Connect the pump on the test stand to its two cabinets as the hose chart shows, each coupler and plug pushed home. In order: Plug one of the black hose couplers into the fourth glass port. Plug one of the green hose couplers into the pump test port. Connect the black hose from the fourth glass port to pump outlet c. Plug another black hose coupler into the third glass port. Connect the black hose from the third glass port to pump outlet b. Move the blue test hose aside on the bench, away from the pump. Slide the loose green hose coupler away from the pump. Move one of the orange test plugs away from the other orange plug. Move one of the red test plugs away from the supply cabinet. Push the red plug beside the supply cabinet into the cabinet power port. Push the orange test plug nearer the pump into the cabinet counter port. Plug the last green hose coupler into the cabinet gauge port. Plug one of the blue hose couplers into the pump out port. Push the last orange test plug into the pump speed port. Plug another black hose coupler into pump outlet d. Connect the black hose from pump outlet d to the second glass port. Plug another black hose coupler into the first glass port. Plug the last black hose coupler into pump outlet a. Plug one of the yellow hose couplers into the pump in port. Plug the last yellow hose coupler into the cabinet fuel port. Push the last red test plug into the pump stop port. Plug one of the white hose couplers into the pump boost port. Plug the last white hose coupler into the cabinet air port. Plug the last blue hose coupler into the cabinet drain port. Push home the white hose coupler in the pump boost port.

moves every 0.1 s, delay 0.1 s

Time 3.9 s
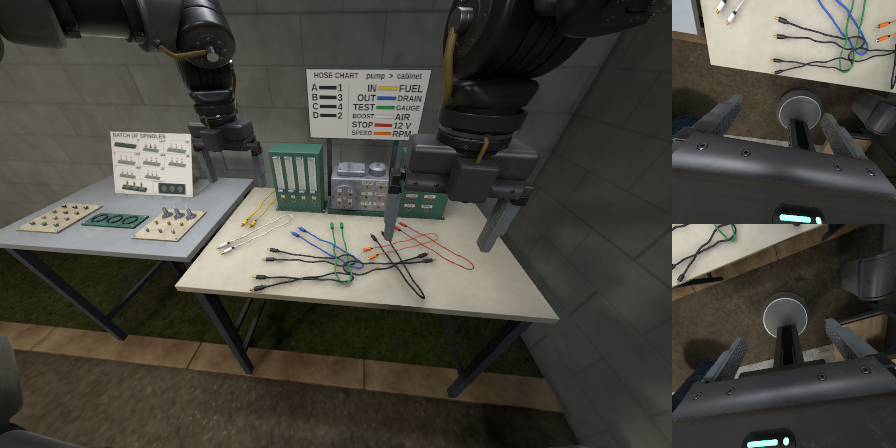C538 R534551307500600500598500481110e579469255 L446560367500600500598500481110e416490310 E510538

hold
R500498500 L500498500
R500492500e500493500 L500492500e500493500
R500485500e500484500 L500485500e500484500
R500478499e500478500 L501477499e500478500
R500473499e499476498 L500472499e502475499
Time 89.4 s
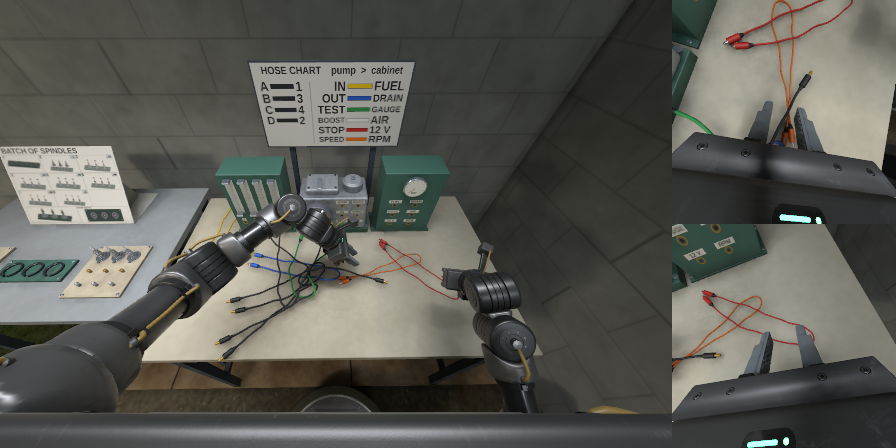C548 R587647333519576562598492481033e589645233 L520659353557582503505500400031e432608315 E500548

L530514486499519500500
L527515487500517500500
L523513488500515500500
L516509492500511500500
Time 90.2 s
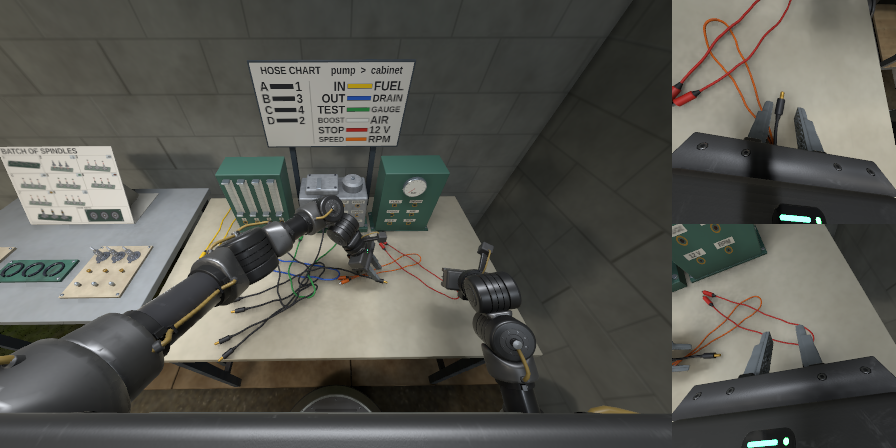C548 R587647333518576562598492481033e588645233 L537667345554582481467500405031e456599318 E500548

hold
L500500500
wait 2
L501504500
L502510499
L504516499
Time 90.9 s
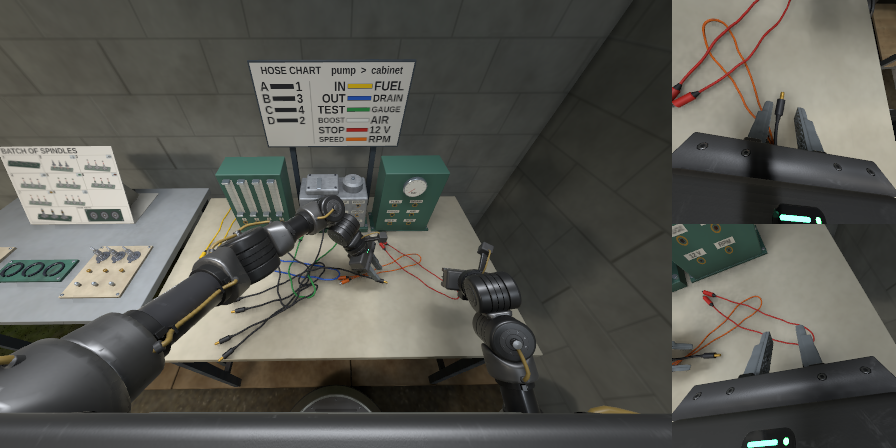C548 R587647333519576562598492481033e589645233 L537668345554582481467500406031e457599318 E500548

L505520500500499500500
L504519499
L502517500
L501511500
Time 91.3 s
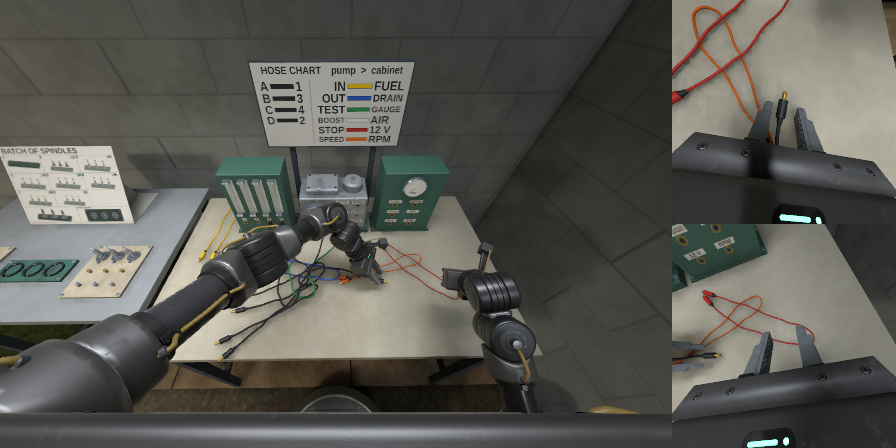C548 R587647333519576562598492481033e589645233 L539675345554582481468499405031e461600316 E500548

L500507500
L500503500
L500501500
hold
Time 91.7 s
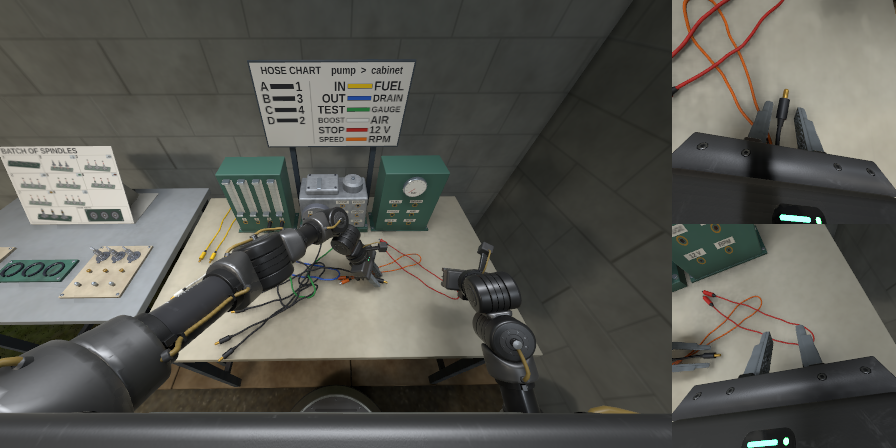C548 R587647333519576562598492481033e589645233 L539678345554582481468500405031e464600315 E500548

L500500500500500500469
hold
hold
hold
hold
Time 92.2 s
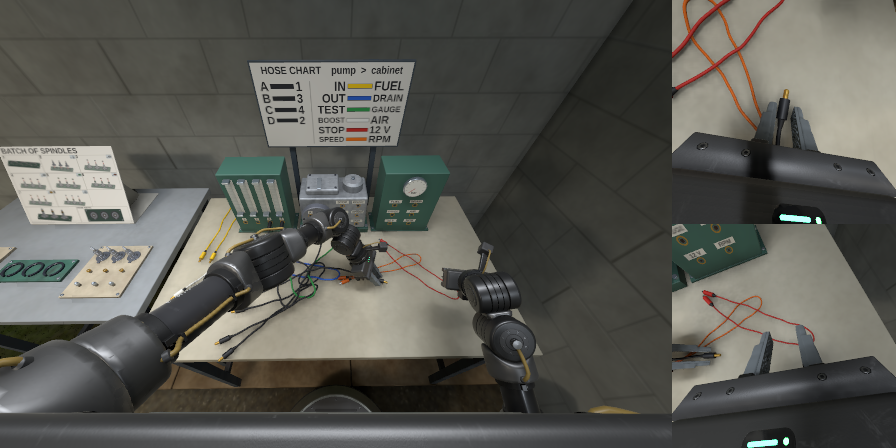C548 R587647333519576562598492481033e589645233 L539678345554582481468500405014e465599315 E500548

hold
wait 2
L499495500
L497489501
L496482501
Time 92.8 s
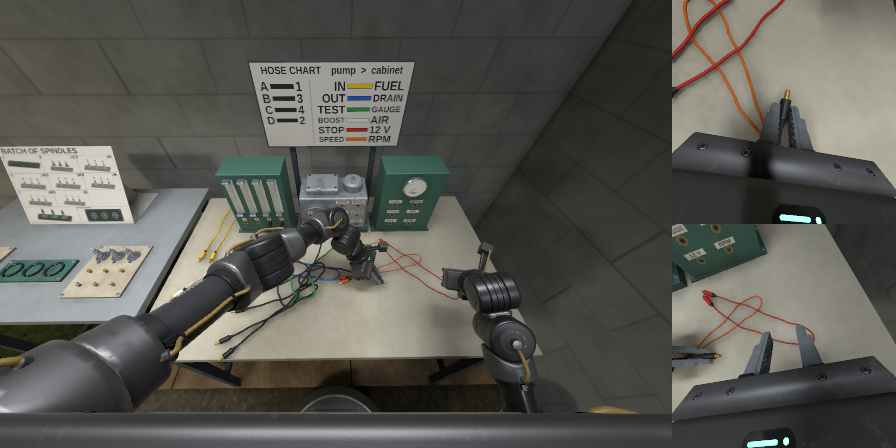C548 R587647333518576562598492481033e588645233 L539678345554582481468500405013e464600315 E500548

L495479501
L496481501
L497485501500500500500
L498491501500498500500
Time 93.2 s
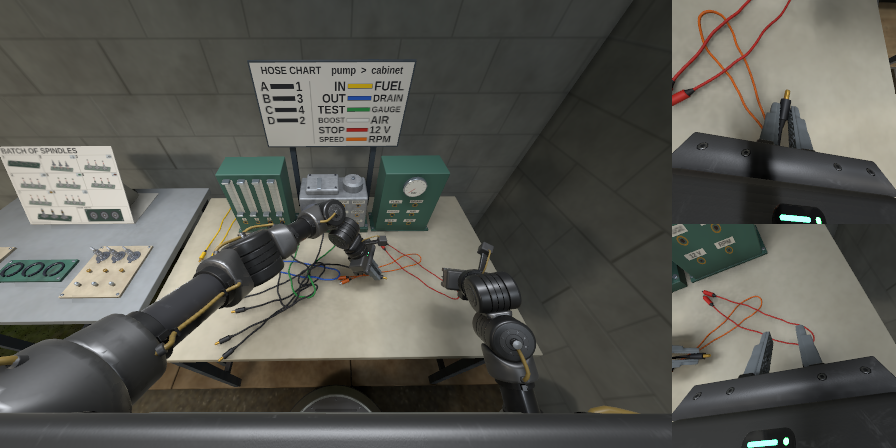C548 R588647333519576562598492481033e589645233 L538671345554582482468500405013e458600317 E500548

L497495503500495500500
L493497506500492500500
L490496509500488500500
L488495511500484500500
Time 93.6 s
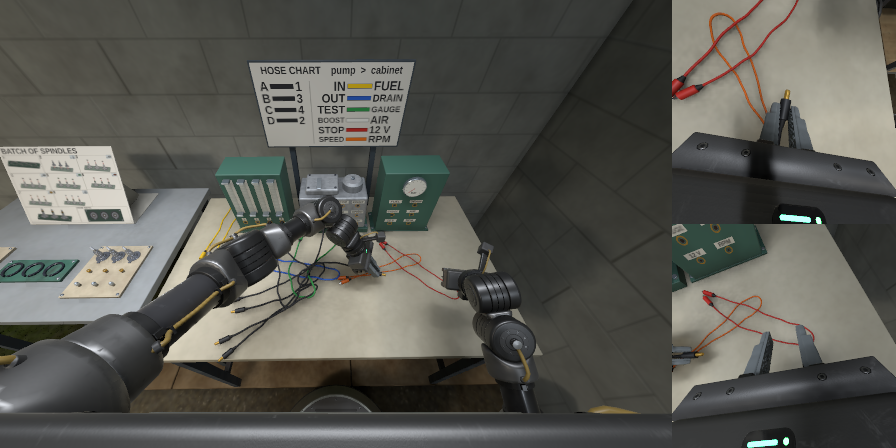C548 R587647333518576562598492481033e588645233 L536668347555582485474500403013e453601317 E500548

L487494512500482500500
L485493513500481499500
L485493513500480499500
L485494513500481500500
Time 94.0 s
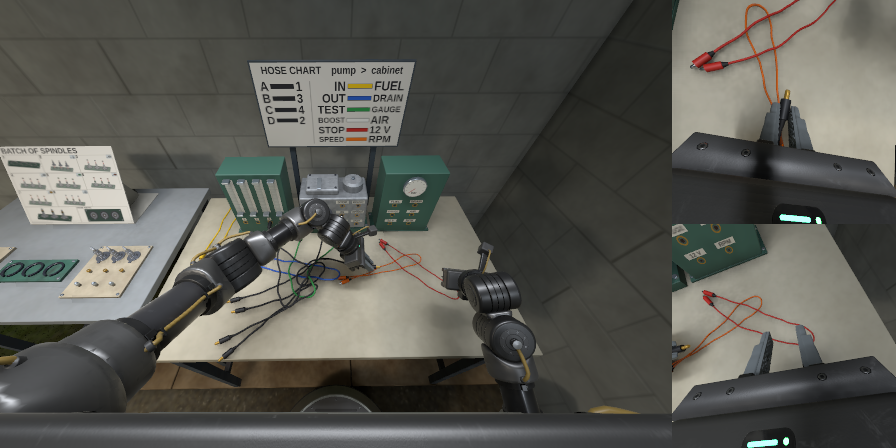C548 R587647333518576562598492481033e589645233 L531665352557582498497500400013e443607315 E500548

L485494514500481500500
L485494513500481500500
L485494513500480500500
L485493513501481500500
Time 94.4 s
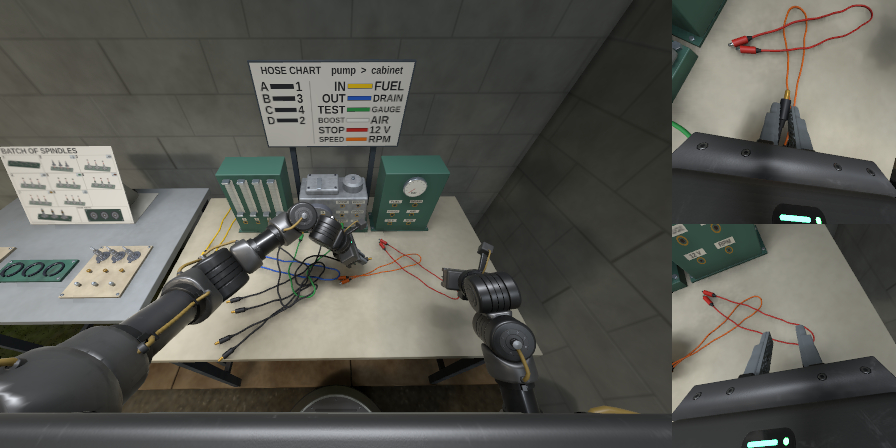C548 R587647333518576562598492481033e589645233 L525663357556582514524499403013e436612312 E500548

L484494513500481500500
L484494513500481500500
L485494512500481500500
L484494512500480501500
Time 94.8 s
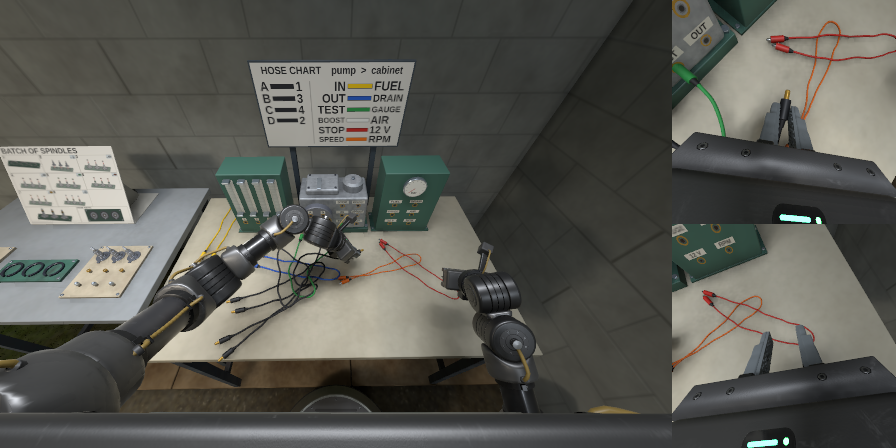C548 R587647333519576562598492481033e589645233 L519660362551582528549499413013e432615309 E500548

L484493513500480501500
L484493513501481500500
L483494512501481500500
L483494512500481500500
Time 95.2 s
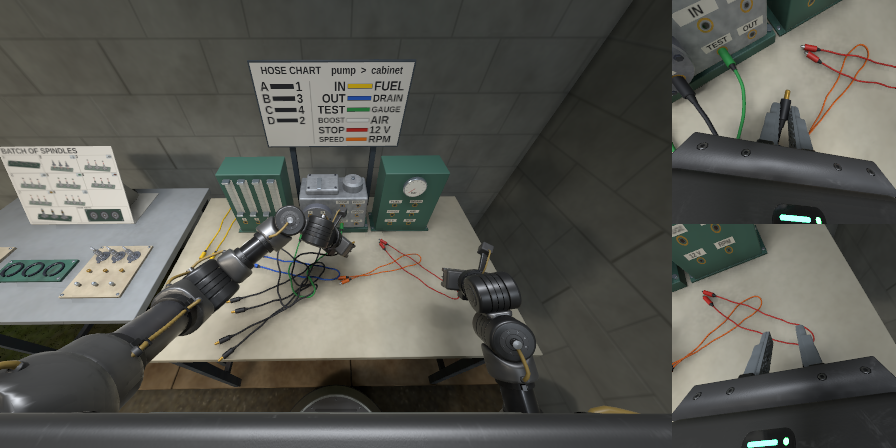C548 R587647333518576562598492481033e589645233 L512658367541582541571500429013e430617308 E500548

L483493512500480500500
L484493512500480500500
L483494512500481501500e504499501
L483494511500481501500
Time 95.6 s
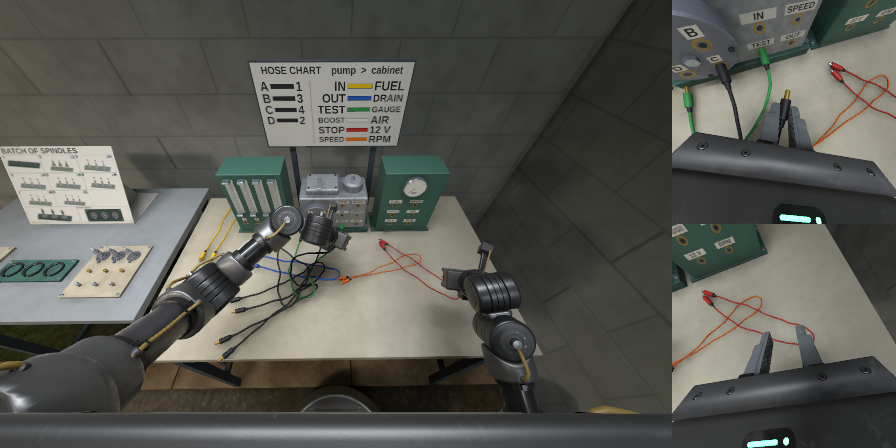C548 R587647333519576562598492481033e589645233 L506655372529582550587499451013e431618307 E500548

L482493511501481500500
L483493511500480500500
L483494511500481500500
L485494510500482501500
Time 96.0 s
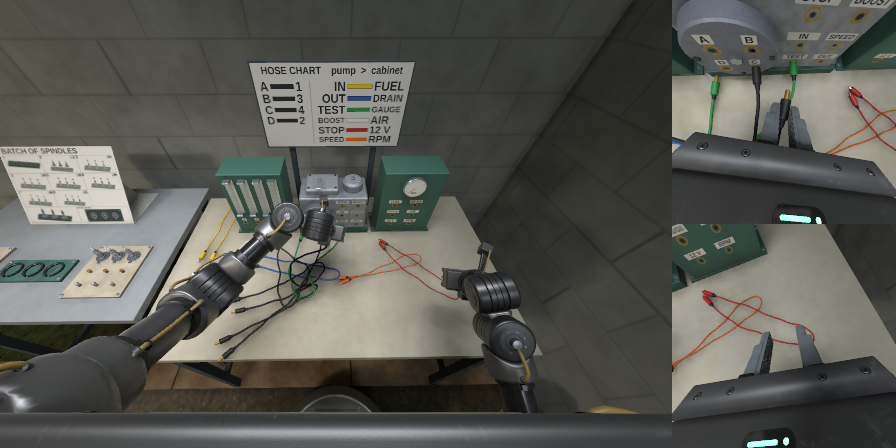C548 R588648333519576562598492481033e589645233 L499652377514582556597500476013e434618306 E500548

L486495508501485501500
L490496505500489500500
L493498503500493500500
L497499502
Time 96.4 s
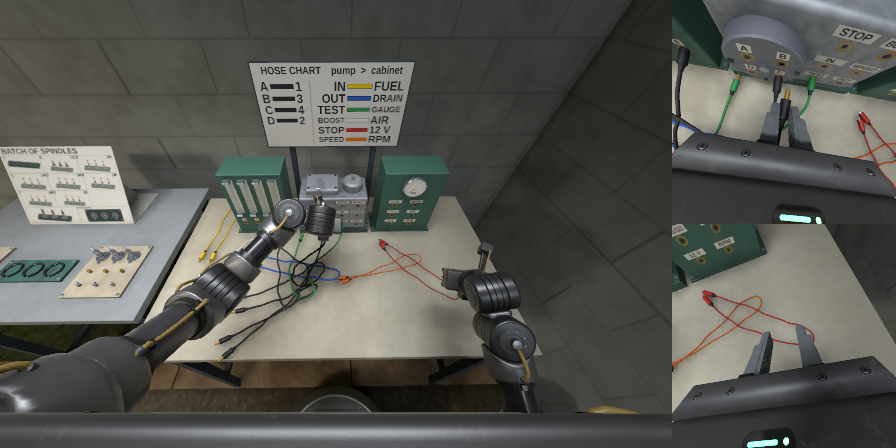C548 R587648333519576562598492481033e589645233 L493651380502582558600500497013e437618306 E500548

hold
hold
hold
hold
L499499503501499500500
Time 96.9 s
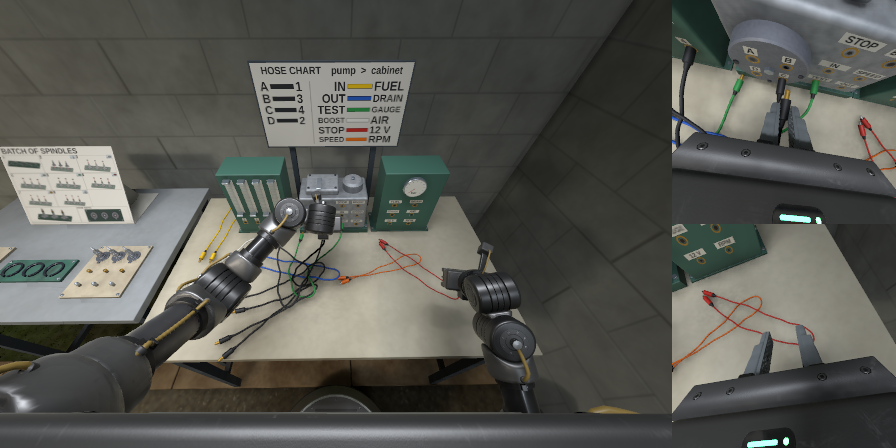C548 R587648333519576562598492481033e589645233 L492650381500582558600500500013e437618306 E500548

L498499506
L496499510
L495499513
L495499514
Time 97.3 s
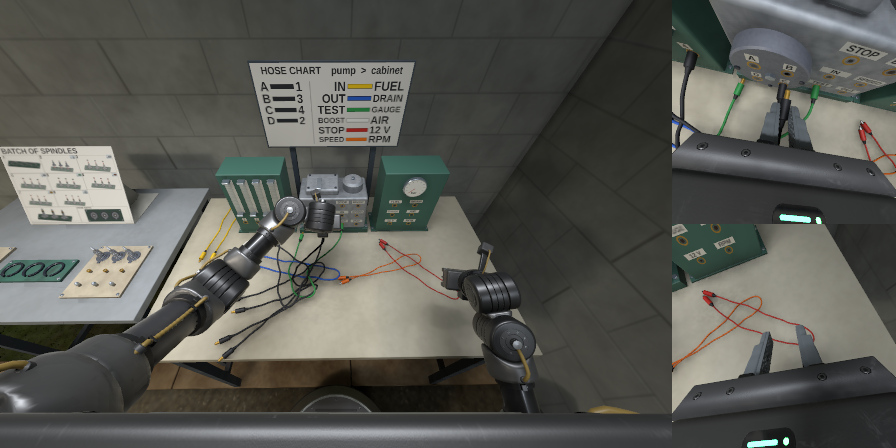C548 R587648333518576562598492481033e589645233 L492650384500581558600500501013e436616308 E500548

L497500513
L498499511
L499499509
L500499507
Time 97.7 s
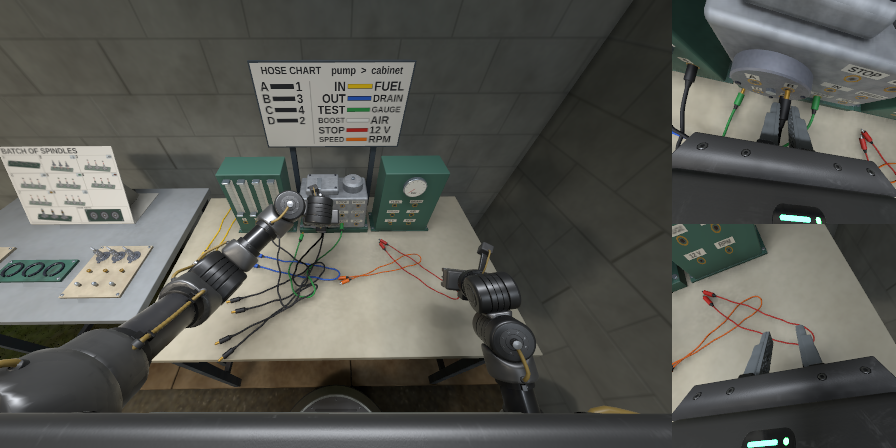C548 R587648333519576562598492481033e589645233 L490650389500581558600500500013e435613311 E500548

L500500506
hold
hold
hold
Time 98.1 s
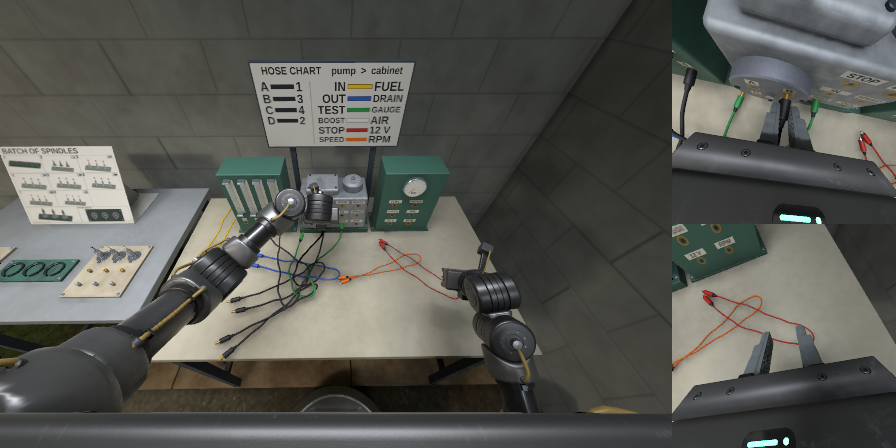C548 R588647333519576562598492481033e589645234 L490650391500581558600500500013e436611313 E500548

hold
L500501504502500500500
L500501507
L500501513503500500500
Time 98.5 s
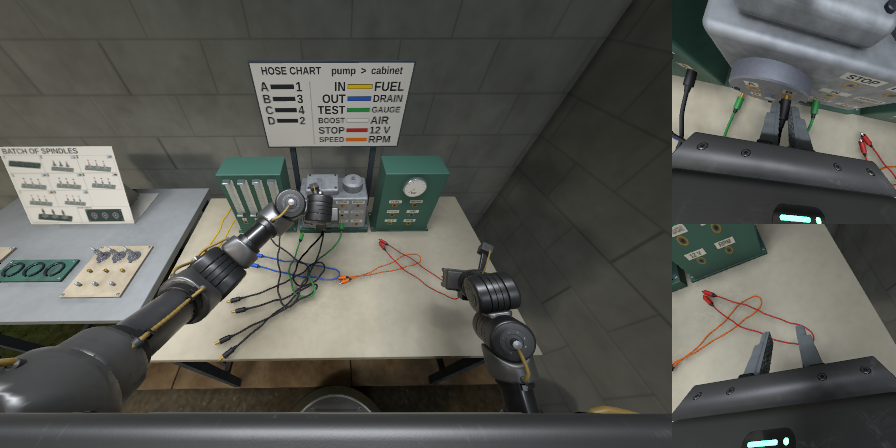C548 R588647333519576562598492481033e589645234 L490650391499581559600501500013e435611313 E500548

L500501517503500499500
L499501517
hold
hold
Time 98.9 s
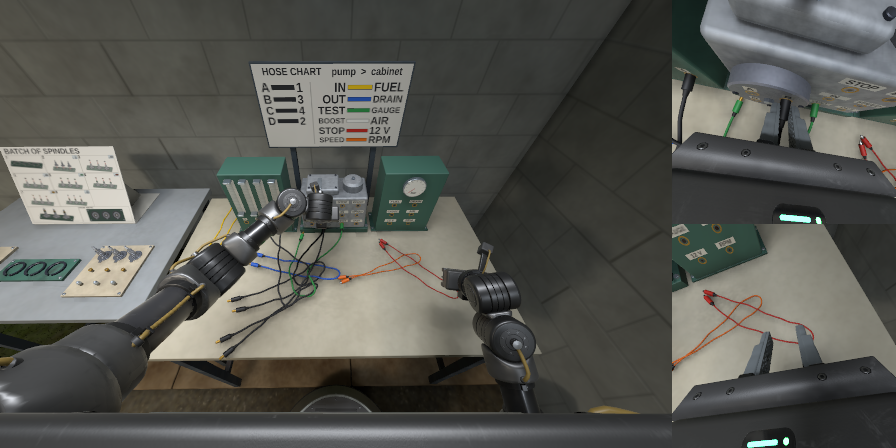C548 R588647334519576562598492481033e589645235 L491650394500580560600500500013e435609316 E500548

hold
L500500507501500500500e497496503
L500500502500500500500e499499501
L500500499500500500500e499501499
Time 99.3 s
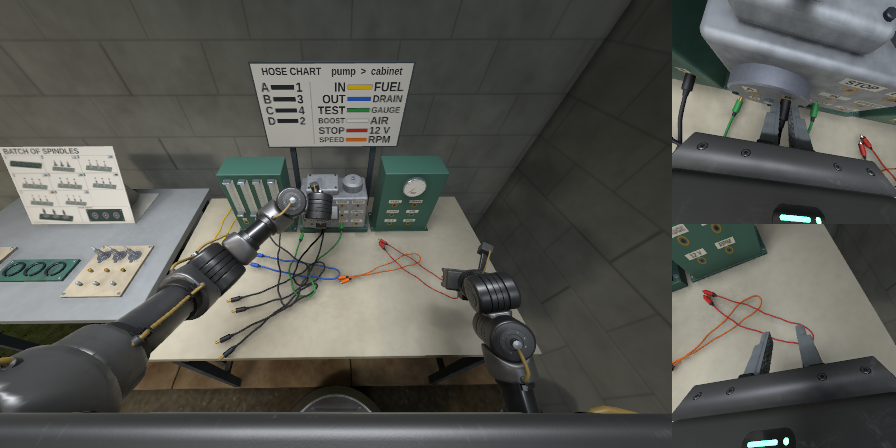C548 R588647334519576562598492481033e589645234 L490650393500581559600500500013e435609315 E500548

L500500497
L500500497500500500500
hold
hold
